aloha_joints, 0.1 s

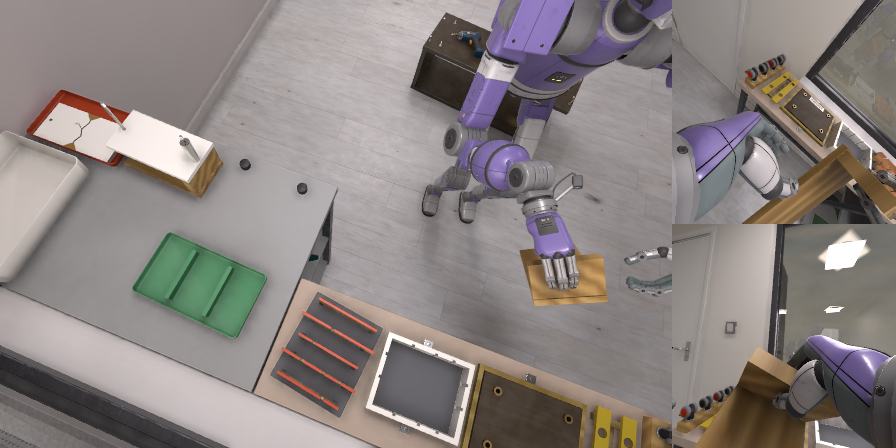R joints 55 6 -16 114 9 -52 37, 633 -41 1016, 62 52 -59, 75 -19 63, 17, tips 15 30 124, 21 62 125, 4 63 125, -13 63 121. L joints 75 34 -22 108 55 -88 99, 589 112 1002, 15 -83 -53, -75 -45 50, 40, tips 15 -19 124, 21 -74 125, 4 -74 125, -12 -75 122. Torso joints 377. Base. Camera 875 -496 1721, -35 -4 -94, -19 98 3
[1.307, 0.590, -0.390, 1.892, 0.954, -1.528, 1.734, 0.42, 0.015, -0.019, 0.124, 0.021, -0.074, 0.125, 0.004, -0.074, 0.125, -0.012, -0.075, 0.122, 0.968, 0.111, -0.273, 1.997, 0.155, -0.899, 0.647, 0.18, 0.015, 0.030, 0.124, 0.021, 0.062, 0.125, 0.004, 0.063, 0.125, -0.013, 0.063, 0.121, 0.377, 0.000, 0.000, 0.000]

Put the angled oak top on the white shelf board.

[1.269, 0.580, -0.386, 1.877, 0.943, -1.521, 1.718, 0.42, 0.015, -0.020, 0.124, 0.021, -0.074, 0.125, 0.004, -0.074, 0.125, -0.012, -0.075, 0.122, 0.939, 0.105, -0.267, 1.976, 0.162, -0.885, 0.637, 0.03, 0.022, 0.077, 0.095, 0.020, 0.035, 0.113, 0.004, 0.051, 0.120, -0.012, 0.056, 0.118, 0.402, 0.000, 0.000, 0.000]
